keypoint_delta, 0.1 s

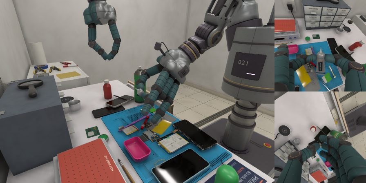R -152 114 763, 11 99 0, 99 -11 5, 3, tips 0 -16 232, 37 8 232, 0 16 235, -37 8 232. L 9 249 555, -75 66 -10, -27 -16 95, 26, tips 0 30 208, 37 -139 226, 0 -24 210, -37 -125 232. Camera 1135, -1 39 92, 100 2 0

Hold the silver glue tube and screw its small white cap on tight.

R509500489504499500495500499t500505498i500500500m500489496r500500500 L515506488484472504469469530t500496498i500497498m500507497r500500500
